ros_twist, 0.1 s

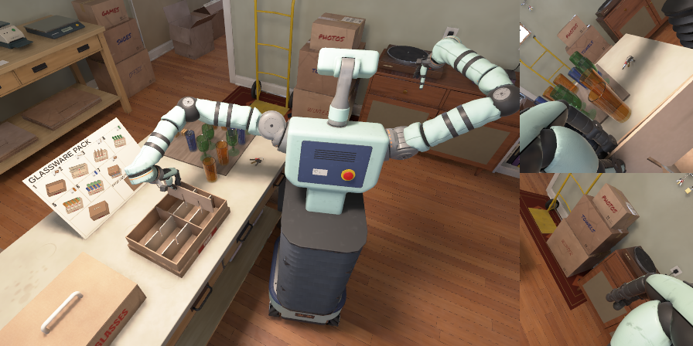R 429 -347 1154, 0 0 -100, 100 0 0, 81, tips 13 -10 103, 18 89 104, 3 90 105. L -103 569 938, 4 -6 -100, -96 27 -6, 0, tips 13 -33 104, 18 -43 105, 4 -45 105. Base. Camera -794 130 1768, 69 11 -71, 15 -99 -1

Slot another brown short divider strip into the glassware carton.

right_twist: {linear: {x: 0.000, y: 0.000, z: 0.000}, angular: {x: 0.00, y: 0.00, z: 0.00}}
right_gripper: {position: 0.081}
right_thumb: {thumb_x: 0.000, thumb_y: 0.000, thumb_z: 0.000}
right_index: {index_x: 0.000, index_y: 0.000, index_z: 0.000}
right_middle: {middle_x: 0.000, middle_y: 0.000, middle_z: 0.000}
left_twist: {linear: {x: -0.001, y: 0.009, z: -0.009}, angular: {x: -0.02, y: 0.01, z: -0.04}}
left_gripper: {position: 0.000}
left_thumb: {thumb_x: 0.000, thumb_y: 0.000, thumb_z: 0.000}
left_index: {index_x: 0.000, index_y: 0.000, index_z: 0.000}
left_middle: {middle_x: 0.000, middle_y: 0.000, middle_z: 0.000}
cmd_vel: {linear: {x: 0.000, y: 0.000}, angular: {z: 0.00}}
